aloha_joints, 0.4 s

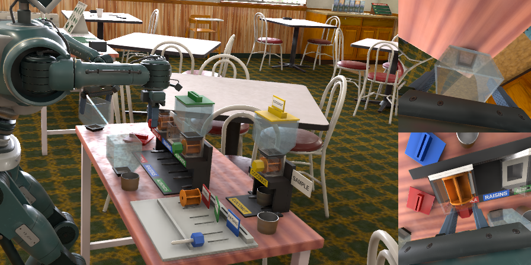R joints 90 6 -96 81 92 -85 75, 455 40 139, -1 0 -100, 0 -100 0, 34. L joints 104 79 -123 124 -104 87 -19, 318 391 91, -11 23 -97, -91 -42 0, 110. Torso joints 350. Base. Camera -74 -1553 667, 39 87 -31, 92 -38 8
[1.820, 1.383, -2.145, 2.162, -1.807, 1.520, -0.339, 1.00, 1.577, 0.109, -1.668, 1.418, 1.604, -1.482, 1.303, 0.31, 0.350, 0.000, 0.000, 0.000]

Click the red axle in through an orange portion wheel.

[1.814, 1.371, -2.147, 2.145, -1.802, 1.512, -0.344, 1.00, 1.572, 0.063, -1.678, 1.255, 1.619, -1.477, 1.186, 0.09, 0.350, 0.000, 0.000, 0.000]
